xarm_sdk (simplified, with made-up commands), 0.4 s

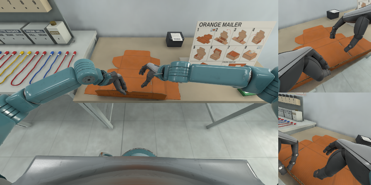R 510 -9 94, 0 52 -86, 99 10 6, 69, tips 15 5 125, 21 89 126, 4 89 125. L 453 81 62, -27 -46 -85, -96 5 28, 0, tips 14 -32 123, 20 -42 120, 5 -48 125. Base. Head 1 57. Camera 157 2 500, 55 1 -84, 2 -100 0
right.set_servo_cartesian([510.2, -9.3, 94.4, 176.2, -30.9, 97.6])
right.set_gripper_position(613)
right.move_thumb(15.3, 4.6, 124.8)
right.move_index(21.2, 88.7, 125.7)
right.move_middle(4.2, 89.0, 124.9)
left.set_servo_cartesian([453.1, 80.5, 61.9, 161.9, -27.2, -84.7])
left.set_gripper_position(0)
left.move_thumb(14.3, -31.7, 122.6)
left.move_index(19.9, -41.8, 119.9)
left.move_middle(5.3, -47.8, 124.8)
base.move(0.0, 0.0, 0.0)
head.move(1.0, 56.8)

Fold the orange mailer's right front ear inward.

right.set_servo_cartesian([459.6, -89.4, 102.8, 177.1, -33.7, 93.6])
right.set_gripper_position(618)
right.move_thumb(15.0, 4.2, 124.7)
right.move_index(21.1, 88.6, 125.7)
right.move_middle(3.9, 88.7, 125.2)
left.set_servo_cartesian([452.5, 81.6, 54.1, 161.1, -26.6, -84.0])
left.move_thumb(19.6, -65.8, 106.4)
left.move_index(19.3, -28.8, 111.8)
left.move_middle(5.2, -34.4, 116.2)
